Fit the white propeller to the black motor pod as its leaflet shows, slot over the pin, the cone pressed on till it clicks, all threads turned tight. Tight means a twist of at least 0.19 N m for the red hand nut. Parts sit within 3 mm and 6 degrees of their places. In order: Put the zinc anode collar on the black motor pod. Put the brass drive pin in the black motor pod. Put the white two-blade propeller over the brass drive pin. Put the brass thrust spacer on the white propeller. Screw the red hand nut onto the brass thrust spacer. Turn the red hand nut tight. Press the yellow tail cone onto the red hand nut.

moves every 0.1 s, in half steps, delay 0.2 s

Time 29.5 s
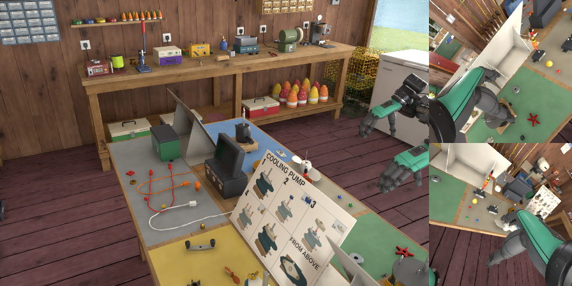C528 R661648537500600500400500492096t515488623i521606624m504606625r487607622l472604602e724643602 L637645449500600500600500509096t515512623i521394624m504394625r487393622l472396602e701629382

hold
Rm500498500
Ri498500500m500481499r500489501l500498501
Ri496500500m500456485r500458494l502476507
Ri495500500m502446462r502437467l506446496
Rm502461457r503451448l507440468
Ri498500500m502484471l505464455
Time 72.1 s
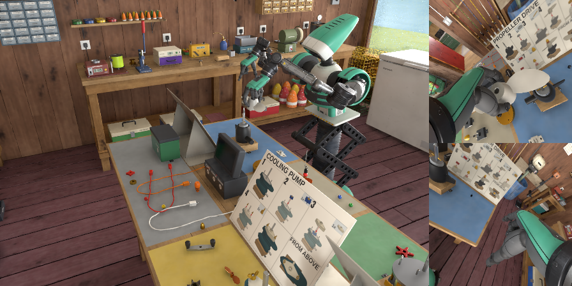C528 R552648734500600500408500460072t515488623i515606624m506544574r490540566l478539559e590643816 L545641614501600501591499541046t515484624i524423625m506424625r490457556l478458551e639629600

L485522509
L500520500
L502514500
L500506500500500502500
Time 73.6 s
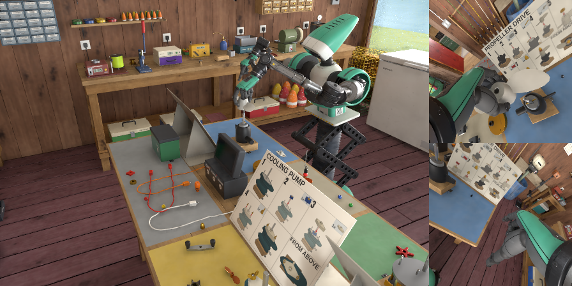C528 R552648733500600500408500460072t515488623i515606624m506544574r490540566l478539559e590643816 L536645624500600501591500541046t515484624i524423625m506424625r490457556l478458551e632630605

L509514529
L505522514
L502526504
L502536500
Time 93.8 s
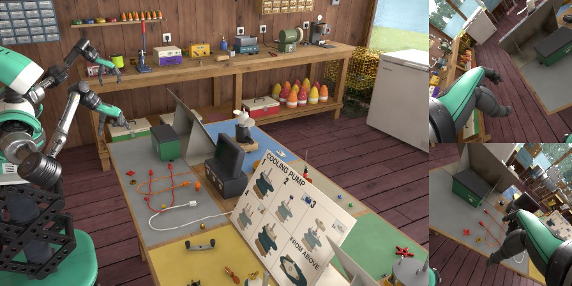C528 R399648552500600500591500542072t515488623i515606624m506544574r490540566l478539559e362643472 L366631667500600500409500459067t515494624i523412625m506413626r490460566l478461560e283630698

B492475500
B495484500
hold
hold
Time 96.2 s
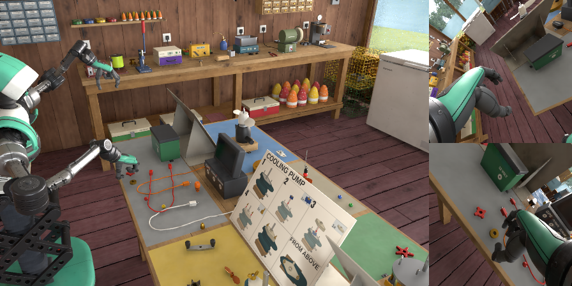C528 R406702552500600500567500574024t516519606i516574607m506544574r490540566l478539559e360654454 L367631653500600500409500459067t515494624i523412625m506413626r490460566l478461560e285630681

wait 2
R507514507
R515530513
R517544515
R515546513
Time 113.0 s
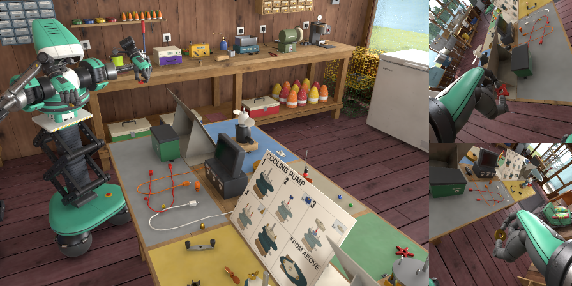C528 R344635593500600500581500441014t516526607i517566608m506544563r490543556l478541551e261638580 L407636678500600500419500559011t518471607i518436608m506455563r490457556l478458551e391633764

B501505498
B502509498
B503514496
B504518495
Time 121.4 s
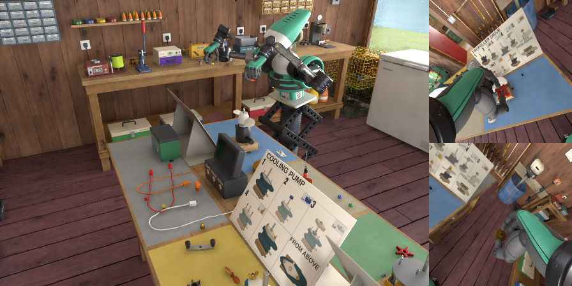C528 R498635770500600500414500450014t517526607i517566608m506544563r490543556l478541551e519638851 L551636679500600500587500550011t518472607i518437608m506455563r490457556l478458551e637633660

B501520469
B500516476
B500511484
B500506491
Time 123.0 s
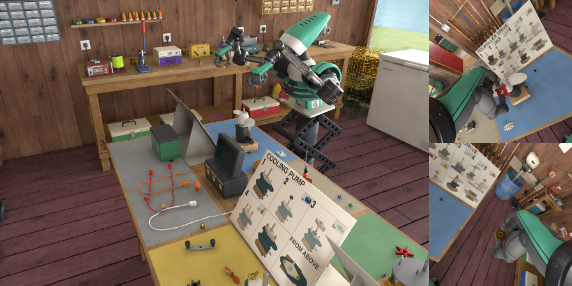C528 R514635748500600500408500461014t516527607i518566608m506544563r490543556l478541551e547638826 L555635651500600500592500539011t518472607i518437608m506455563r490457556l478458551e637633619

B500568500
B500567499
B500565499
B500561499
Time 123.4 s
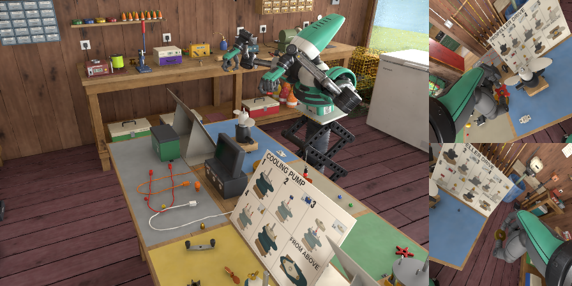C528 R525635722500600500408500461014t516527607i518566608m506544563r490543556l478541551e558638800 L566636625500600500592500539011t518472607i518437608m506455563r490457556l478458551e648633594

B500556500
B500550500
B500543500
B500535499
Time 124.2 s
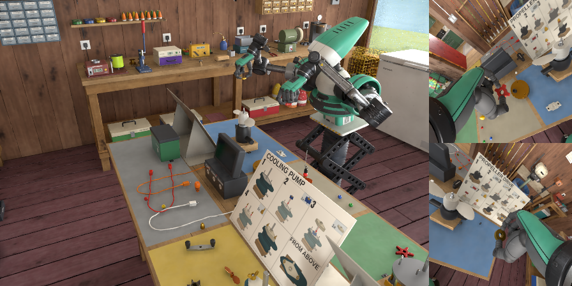C528 R541635685500600500408500461014t516527607i518566608m506544563r490543556l478541551e574638764 L582636587500600501592500538011t518472607i518437608m506455563r490457556l478458551e663633557

hold
Rt501506497
hold
hold
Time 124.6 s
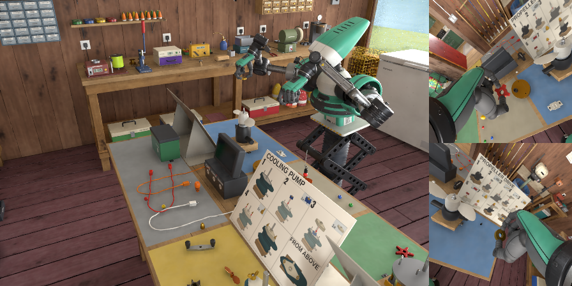C528 R541635684500600500408500461014t516527607i518566608m506544563r490543556l478541551e574638762 L582635587500600500592500538011t518472607i518437608m506455563r490457556l478458551e664633555

R496506480500496500500
R491516461500492500500
R486526435500486500500
R483532417500482500500
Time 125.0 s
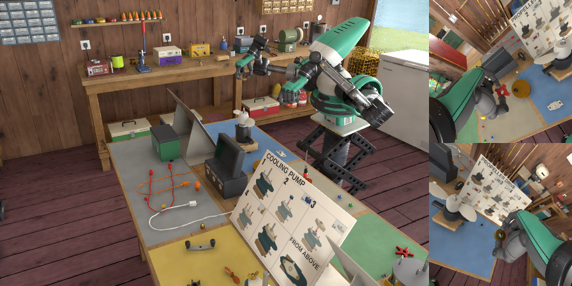C528 R541636682500600500409500460014t517526607i518566608m506544563r490543556l478541551e574638761 L582635587500600500592500538011t518472607i518437608m506455563r490457556l478458551e664633555

R482536405500482500500
R482538403500482502500
R482536403498480502500 Lt498495497
R480536405498480502500
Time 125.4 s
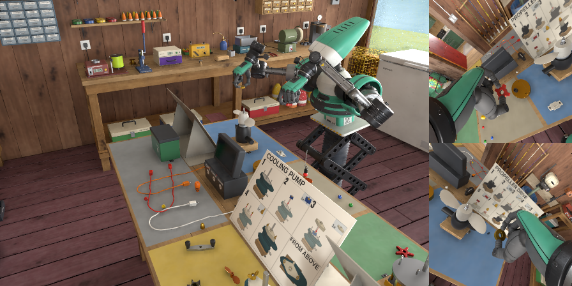C528 R537643665501600501414501449014t517526607i518566608m506544563r490543556l478541551e570640750 L582636587500600500592500538011t518472607i518437608m506455563r490457556l478458551e664633555

R483532415498482500500
R486528427498484500500
R490520449498490502500e497500468
R493512466498494502500
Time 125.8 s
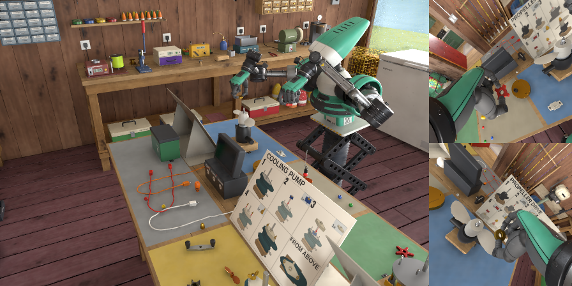C528 R534650647501600501421501438014t517526607i518566608m506544563r490543556l478541551e567642737 L582636587500600500592500538011t516472607i518436608m506455563r490457556l478458551e664633555

R496506482498496502500 Lt500494497
R499504488 Li501508496
hold
R500500498500500500500
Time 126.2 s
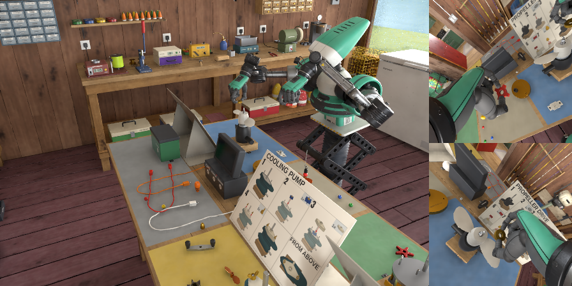C528 R532652640500600500424500435014t517526607i518566608m506544563r490543556l478541551e566642731 L582636587500600500592500538011t516472607i518436608m506455563r490457556l478458551e664633555

Lt501493496i502509496
hold
hold
hold
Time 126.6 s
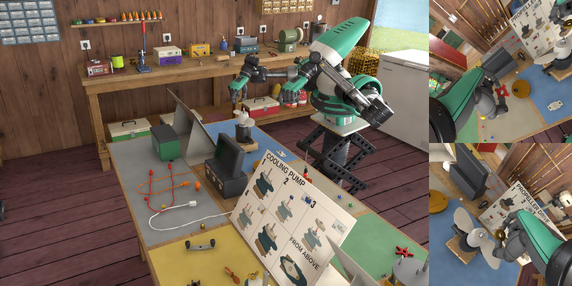C528 R532653640500600500424500434014t517526607i518566608m506544563r490543556l478541551e566643731 L582636587500600500592500538011t517472607i518437608m506455563r490457556l478458551e664633555

hold
R517504488
R530508477
R534514473
R524518480
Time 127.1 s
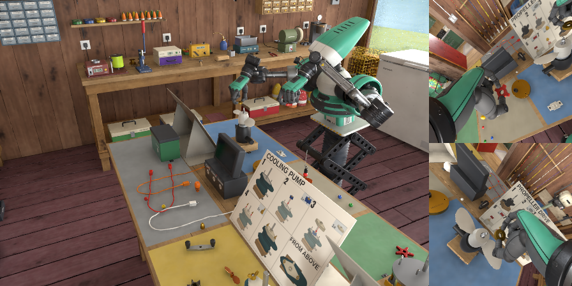C528 R534653638500600500424500434014t517526607i518566608m506544563r490543556l478541551e566643730 L582636587500600500592500538011t517472607i518437608m506455563r490457556l478458551e664633555

R513522489
R504522498
R500522502
R500522502
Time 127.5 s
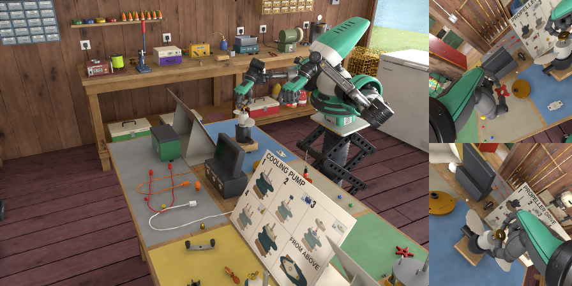C528 R538657635500600500424500434014t517526607i518566608m506544563r490543556l478541551e566644728 L582636587500600500592500538011t517472607i518437608m506455563r490457556l478458551e664633555

R502522500
R502522500
R500518500
R500514500
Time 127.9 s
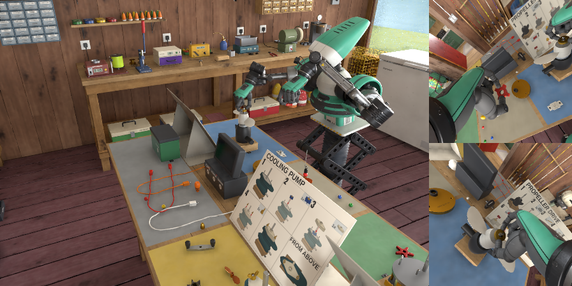C528 R538662635500600500424500434014t517526607i518566608m506544563r490543556l478541551e566647729 L582636587500600500592500538011t517472607i518437608m506455563r490457556l478458551e664633555

R500506500
hold
hold
hold
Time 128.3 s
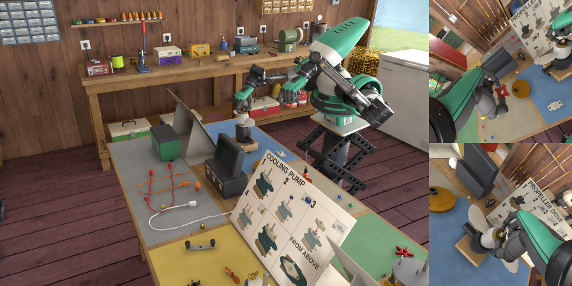C528 R538664635500600500424500435014t517526607i518566608m506544563r490543556l478541551e566648730 L582636587500600500592500538011t517472607i518437608m506455563r490457556l478458551e664633555

Rt500504498i500494498
Rt500501500i500498500
Rt500499500i500501500
Rt500498500
Rt500497500i500502499
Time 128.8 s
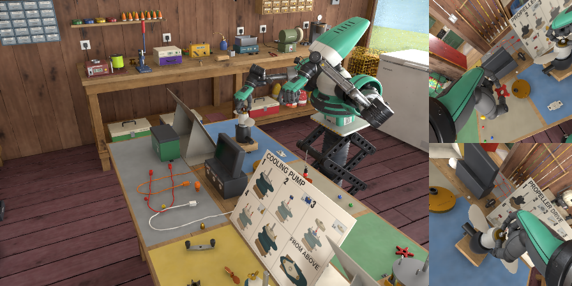C528 R538664635500600500424500435014t517526607i517566608m506544563r490543556l478541551e566648730 L582636587500600500592500538011t517472607i518437608m506455563r490457556l478458551e664633555

Rt500497500i500503500
Rt499493500i499508500m500499503r500499502l500499501
Rt499496500i499506500m500500506r500497503l501497503
Rm500499507r500498506l501498505
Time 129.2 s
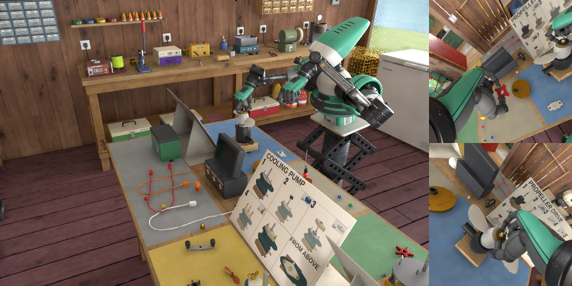C528 R538664635500600500424500435019t517523607i518569608m506544563r490543556l478541551e566648730 L582636587500600500592500538011t517472607i518437608m506455563r490457556l478458551e664633555

Rm500500506r500499504
Rm500500505l500500502
Rr500500502l500501503
R500492500
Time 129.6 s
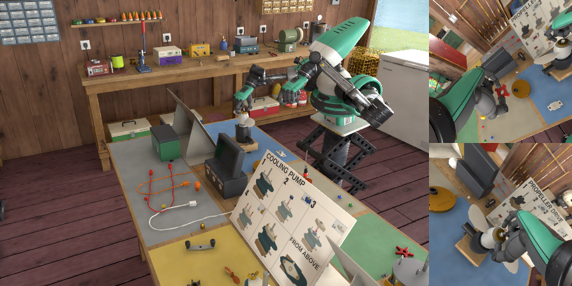C528 R538664635500600500424500435025t516519607i517575608m506543571r490540561l479539556e567648730 L582636587500600500592500538011t517472607i518437608m506455563r490457556l478458551e664633555

R500470502m500500501r500500502l500500502
R501448512r500500502l500500501
R502436542500506500500r500500502l500500501
R502436572500512500500r500500502l501500501e502472548
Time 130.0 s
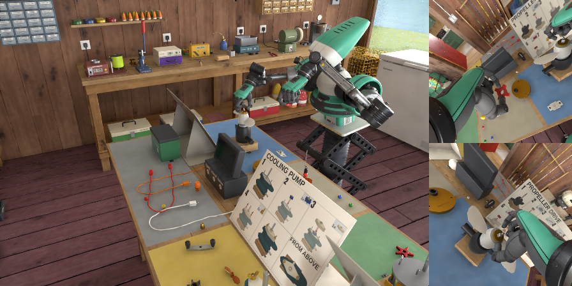C528 R538661635500600500424500435025t516519607i517575608m506544574r490540564l478539558e566647729 L582636587500600500592500538011t517472607i518437608m506455563r490457556l478458551e664633555

R500444596500516500500e506476568
R501450606500516500500e510482573
R501454608502516498500e512486571
R501454606502518498500e516488569
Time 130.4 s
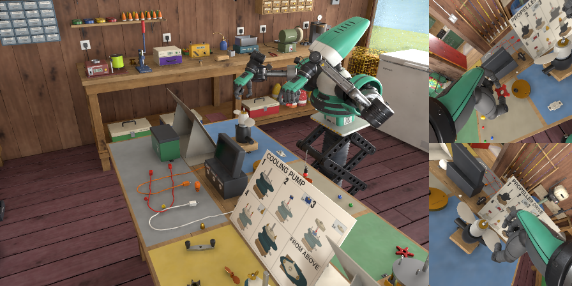C528 R538649650499600500419499441025t516519607i517575608m506544574r490540566l479539559e567642737 L582635587500600500592500538011t517472607i518437608m506455563r490457556l478458551e664633555

R501454606502518498500e520486569
R503454604500516500500e526484570
R503458598500516500500
R503464582502514500500
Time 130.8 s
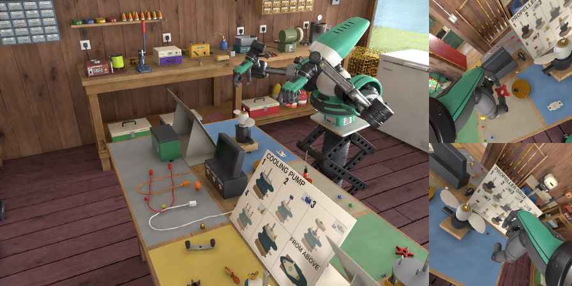C528 R538640671500600500413500451025t516519607i517575608m506544574r490540566l479539559e570640752 L582636587500600501592500538011t517472607i518437608m506455563r490457556l478458551e664633555

R501474562502510498500
R499482540502506498500
R500492520
R501496506
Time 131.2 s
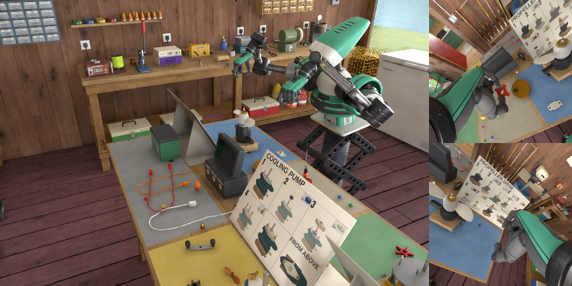C528 R539633687500600499409500459025t516519607i517575608m506544574r490540566l479539559e575638762 L582636587500600500592500538011t517472607i518437608m506455563r490457556l478458551e664633555

hold
hold
L487506513
L470512529t502493496
L452520546
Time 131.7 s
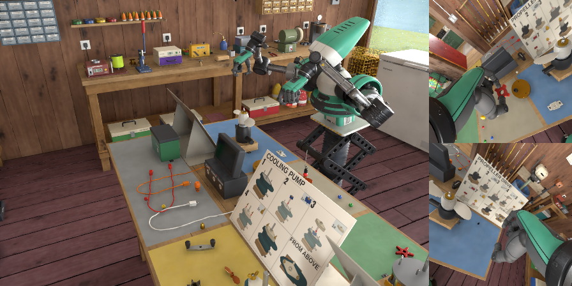C528 R539632688500600500409500459025t516519607i517575608m506544574r490540566l479539559e576637764 L582636587500600500592500538011t517472607i518437608m506455563r490457556l478458551e664633555

L439526558
L431530564500498500500t500495498i501507497
L429530566t499494497
L430530568t499493497i501509496
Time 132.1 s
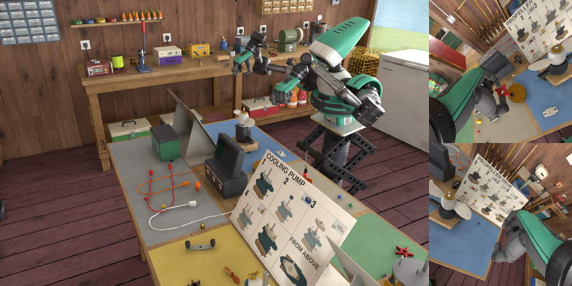C528 R539632688500600500409500459025t516519607i517575608m506544574r490540566l479539559e576637763 L573639595500600501592499538011t519472607i518437608m506455563r490457556l478458551e654633558

L430530568498498502500t499492496i501510495e435496542
L431530566t500491495i501511494
L431528564t500489495i502512494
L439526558t501488494i503513493
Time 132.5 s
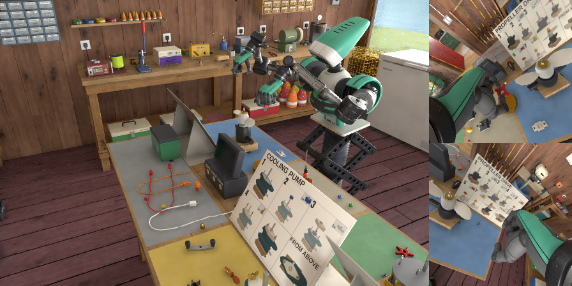C528 R539632688500600500409500459025t516519607i517575608m506544574r490540566l479539559e575637763 L561645607501600501592499539011t518472607i518437608m506455563r490457556l478458551e639633567

L448522549
L463514535
L478510522t500488494
L487506513t500490495i501511494
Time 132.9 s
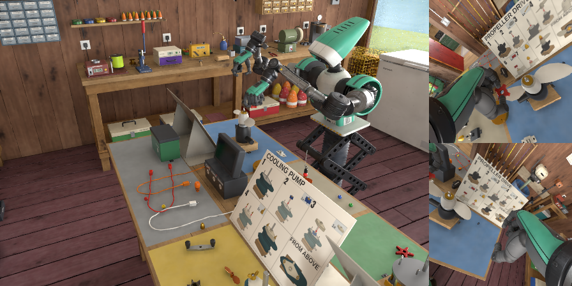C528 R539633688500600500409500459025t516519607i517575608m506544574r490540566l479539559e575637763 L546651620501600500592499540011t518472607i519437608m506455563r490457556l478458551e628633577

L493502507t500494497i500508496
L496500504t500495497i500507496
Li501507497
hold
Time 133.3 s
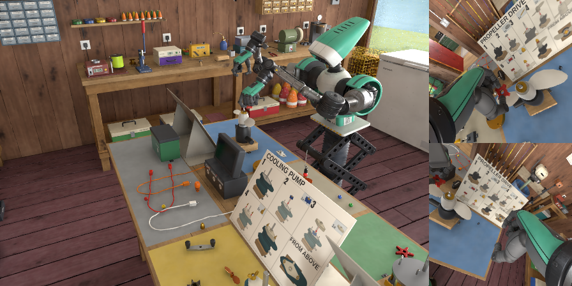C528 R539632688500600500409500459025t516519607i517575608m506544574r490540566l479539559e575637763 L543653623500600500592500540011t518472607i519437608m506455563r490457556l478458551e625633580

hold
hold
hold
hold
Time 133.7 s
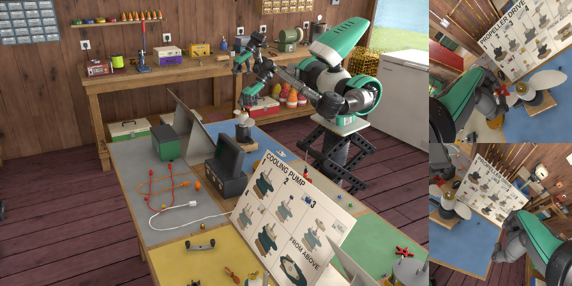C528 R539633688500600500409500459025t516519607i517575608m506544574r490540566l479539559e575637763 L542653624500600500592500540011t518472607i518436608m506455563r490457556l478458551e625633580

L495500512510498497500
L488502525517498492500
L481502534523500490500
L481504536523500492500
L486508527518500494500
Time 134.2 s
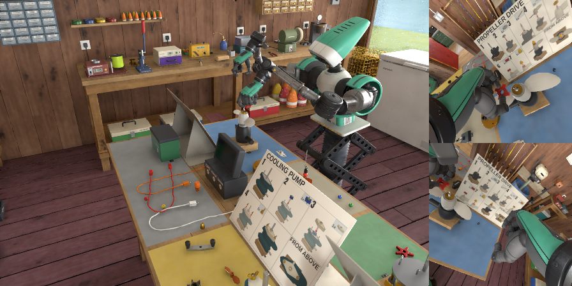C528 R539632688500600500409500459025t516519607i517575608m506544574r490540566l479539559e575637763 L541653627503600508591494540011t518472607i518436608m506455563r490457556l478458551e624634582

L491512517512500497500
L497516508e500504500
L500518504
L502516500
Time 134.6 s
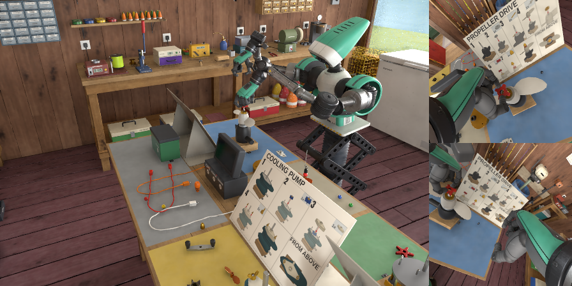C528 R539633688500600500409500459025t516519607i517575608m506544574r490540566l479539559e575637763 L538655633507598519591486539011t518472607i518436608m506455563r490457556l478458551e621636585

L500514500
L500508500
hold
hold
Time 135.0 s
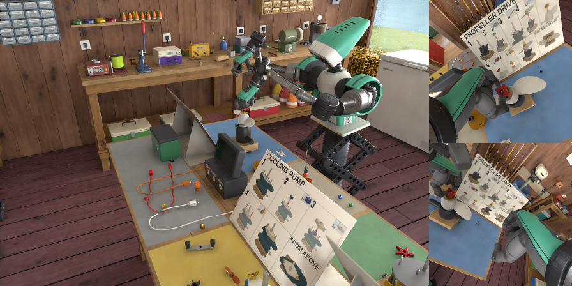C528 R539633688500600500409500459025t516519607i517575608m506544574r490540566l479539559e576637764 L538658633507598519591486539011t518472607i518436608m506455563r490457556l478458551e621637585

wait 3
L500502498
L500504500
L500506500
L500506500
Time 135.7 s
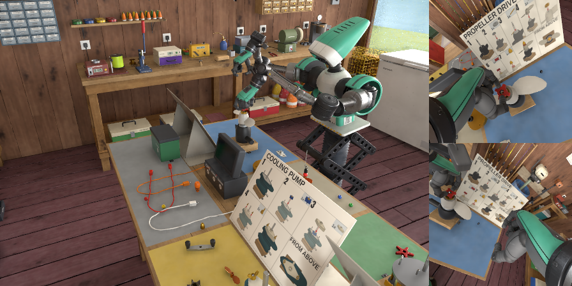C528 R539633688500600500409500459025t516519607i517575608m506544574r490540566l479539559e576637764 L538659633507598519591486539011t518472607i518436608m506455563r490457556l478458551e621637584

L500508500
L500498500t499495497i501508496
Lt499494497
hold
